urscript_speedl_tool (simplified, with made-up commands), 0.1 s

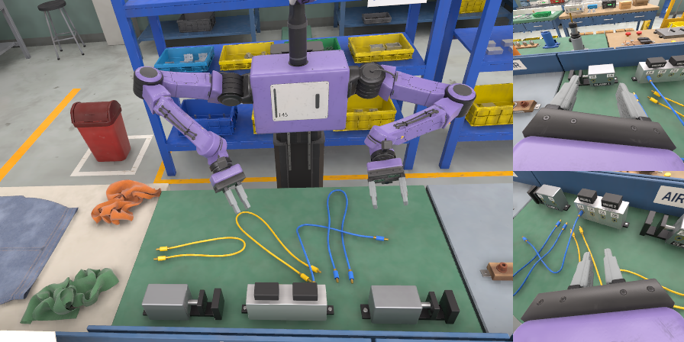R -118 799 783, 39 62 -68, -87 0 -50, 23. L 300 765 735, -7 33 -94, -96 24 16, 69. Base. Camera 972, -6 64 76, 100 9 0

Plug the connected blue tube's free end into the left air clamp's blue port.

right: speedl(in_tool([-0.036, 0.046, -0.085, 0.07, 0.00, -0.05]), a=5)
right: rq_move(191)
left: speedl(in_tool([-0.019, 0.051, 0.011, 0.23, -0.17, -0.16]), a=5)
left: rq_move(81)
set_base([0.000, 0.000, 0.00])
